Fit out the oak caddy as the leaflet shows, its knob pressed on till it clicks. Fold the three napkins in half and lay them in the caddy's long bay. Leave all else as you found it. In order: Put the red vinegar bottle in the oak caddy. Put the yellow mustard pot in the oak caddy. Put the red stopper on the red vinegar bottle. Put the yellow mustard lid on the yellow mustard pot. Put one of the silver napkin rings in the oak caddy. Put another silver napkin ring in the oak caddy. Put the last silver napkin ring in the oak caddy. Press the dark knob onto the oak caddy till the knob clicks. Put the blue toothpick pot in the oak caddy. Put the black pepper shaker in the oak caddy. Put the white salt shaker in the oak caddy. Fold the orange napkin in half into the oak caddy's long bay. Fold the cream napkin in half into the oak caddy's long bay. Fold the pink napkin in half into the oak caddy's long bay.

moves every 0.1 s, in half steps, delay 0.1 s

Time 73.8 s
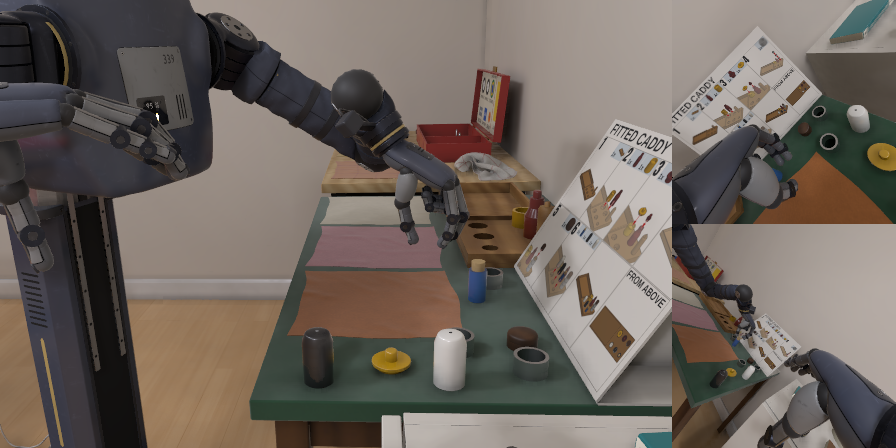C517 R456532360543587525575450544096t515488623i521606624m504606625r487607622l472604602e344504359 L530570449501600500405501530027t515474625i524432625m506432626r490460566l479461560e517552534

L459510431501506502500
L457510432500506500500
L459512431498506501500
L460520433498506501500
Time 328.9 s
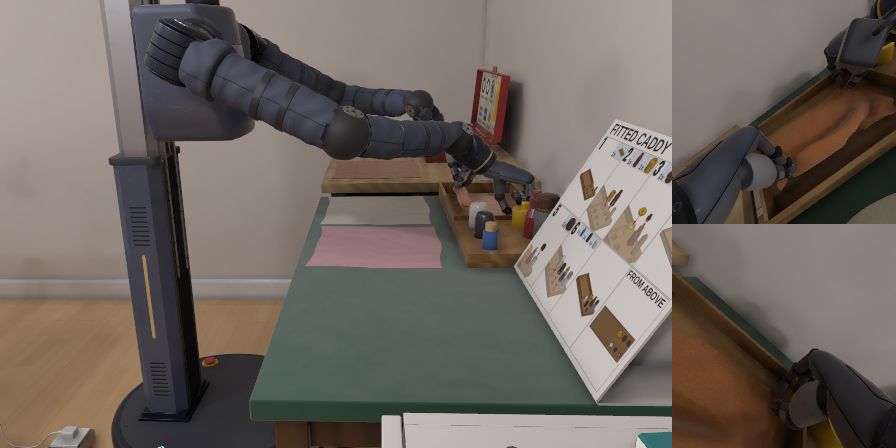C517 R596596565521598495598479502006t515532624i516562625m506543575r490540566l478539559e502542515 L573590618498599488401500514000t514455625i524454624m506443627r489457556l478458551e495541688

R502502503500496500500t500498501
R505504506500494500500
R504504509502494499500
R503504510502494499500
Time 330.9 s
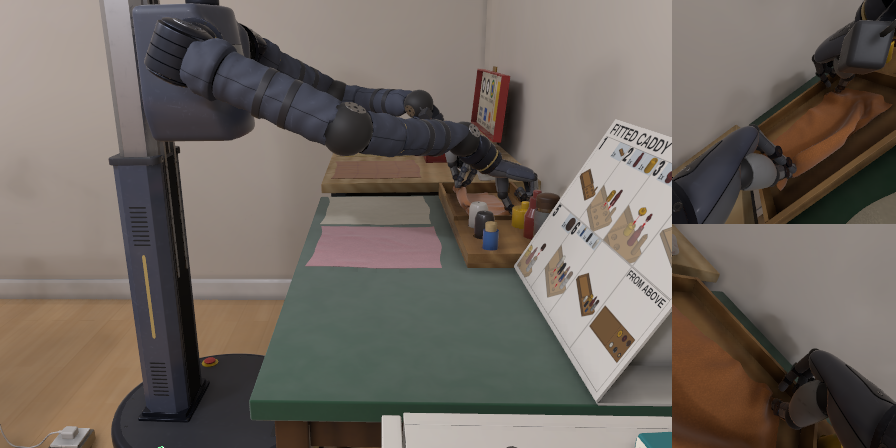C517 R599596571522598498596479518004t516532624i516560625m506543575r490540566l478539559e503540517 L573590618498599488401500514000t514455625i524454624m506443627r489457556l478458551e495541688

hold
Rt500498501
hold
hold
Ri499503500
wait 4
Ri499504501
Rt499497500 L500502500
L497504500
L494506499
L493506500
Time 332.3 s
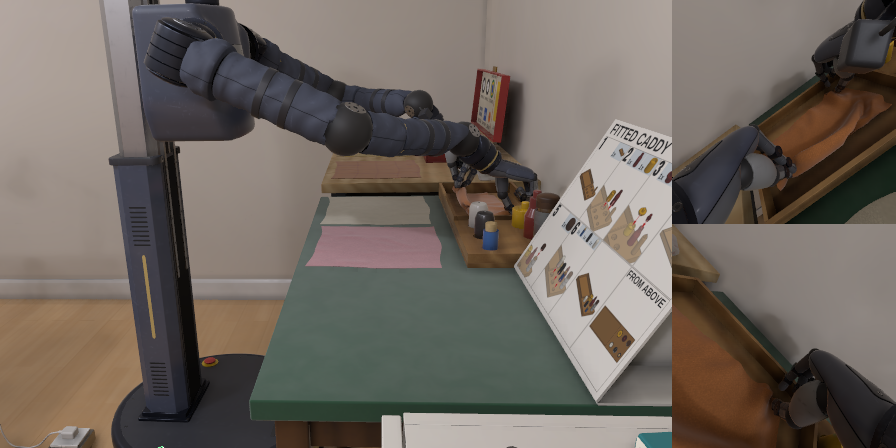C517 R599596571522598498596479518005t515532624i515561625m506543575r490540566l478539559e503540517 L572590618498599488401500514000t514455625i524454624m506443627r489457556l478458551e495541688

L494506502
L496506501
Rt500498501
hold
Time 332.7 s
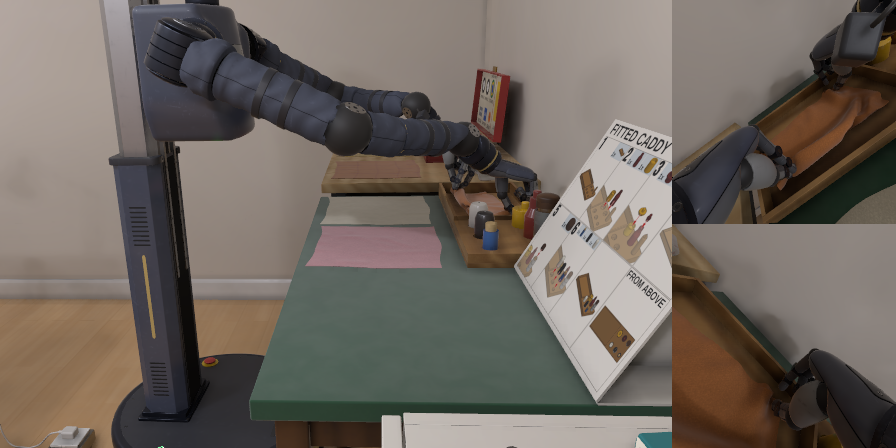C517 R599596571522598498596479518006t515532624i515561626m506543575r490540566l478539559e503540517 L571591618498599488401500514000t514455625i524454624m506443627r489457556l478458551e494542689

Ri499504500
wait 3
Ri499505501
Lt503482493i498505498m499512494r500501501l500501501
Lt502498498i500495501m500503497r500500503l500500503
Lt501513500i501485502m500494498r501502508l501502507
Lt501517499i500483501m500492498r500501505l501501504
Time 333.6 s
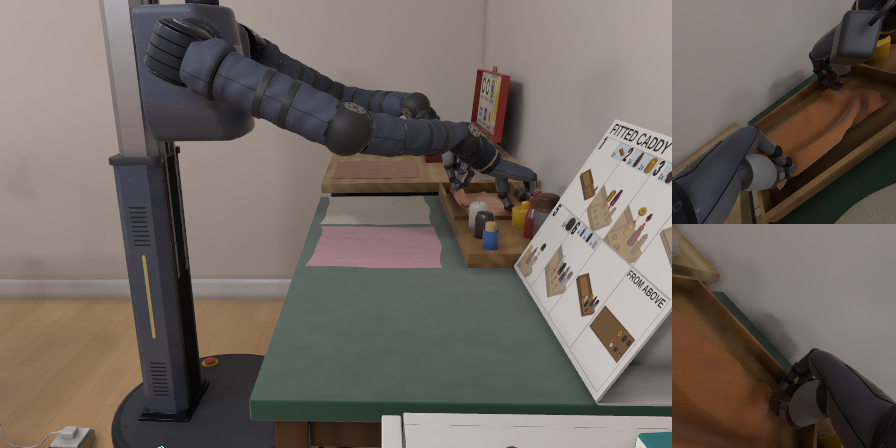C517 R599596571522598498596479518005t515532624i515561625m506544575r490540566l478539559e503540517 L571591618498599488401500514000t513455624i523453625m506442627r490457558l478459553e494542689

Ri499505502 Lt502517499i502485500m500492499
Lt501508500i500492500m500496500r500500502l500500502
Rt500497501
hold
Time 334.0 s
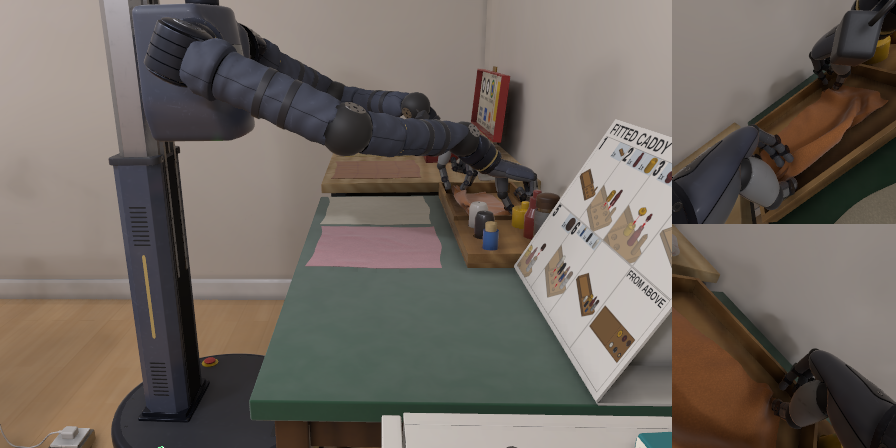C517 R599596571522598498596479518006t515532624i515563626m506543575r490540566l478539559e503540517 L571591618498599488401500514022t515472624i524436626m506435625r490459563l478460558e494542689

Ri499503500 L503500500t500499500m500501500r500500502
L504498499r500501501l500501501
Lr500501501
L504496499r500501501l501501501
Rt500497500i499503500 L504496499499500498500
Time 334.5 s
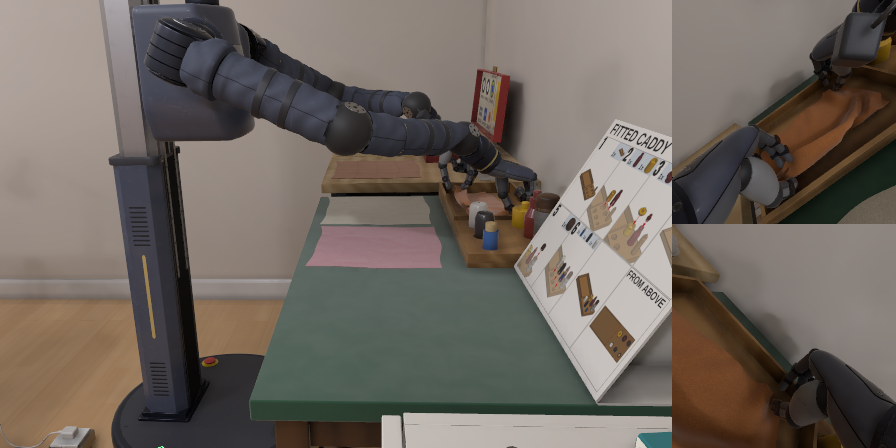C517 R599596571522598499596479518006t515532625i515562626m506543575r490540566l478539559e503540517 L571591618498599488401500514021t515471624i524436626m506435625r490459565l478461559e495542688

L504494499500500497500
L506494501500500497500
L507492500
Ri499504500 L507494500500500497500
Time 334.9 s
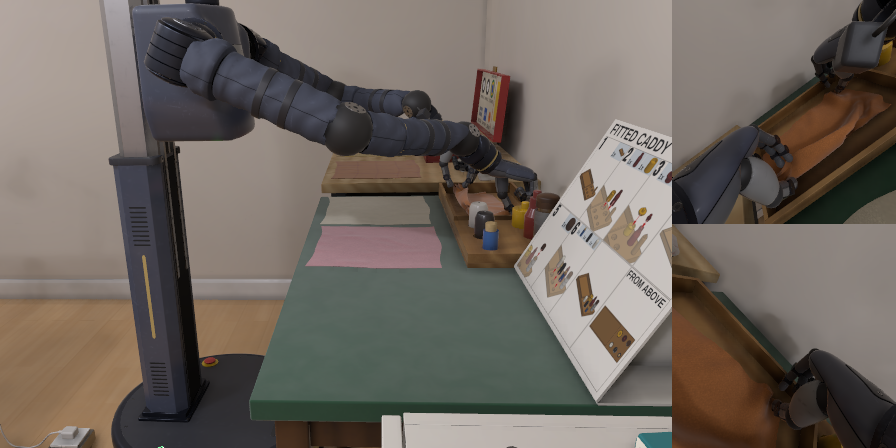C517 R599596571522598498596479518006t515531624i515561625m506543575r490540566l478539559e503540517 L572590618500599488401501514021t515471624i524436626m506435625r490460566l479461560e495541688

L506494498499500496500
L504494499
Rt501501500i500502500 L506494501
Rt501507498i501495499m500500498r500500499l501500499 L506494501499500498500
